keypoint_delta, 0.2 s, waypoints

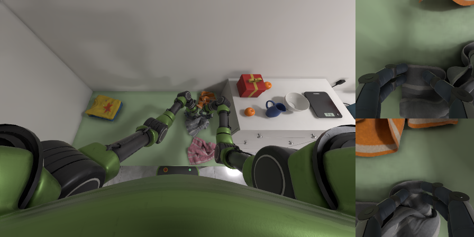R 228 883 446, -1 100 -1, 96 1 -27, 22, tips 0 -20 146, 12 19 147, -12 19 146. L 107 884 448, 0 100 0, 91 0 -41, 25, tips 0 22 146, 12 -20 146, -12 -21 147. Base. Head 0 64. Camera 1683, 0 90 43, 100 0 0

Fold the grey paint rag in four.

R500506500505500498496500500t500500500i500500500m500500500 L499504500498499502506500498t500500500i500500500m500500500 B500500500 E504499
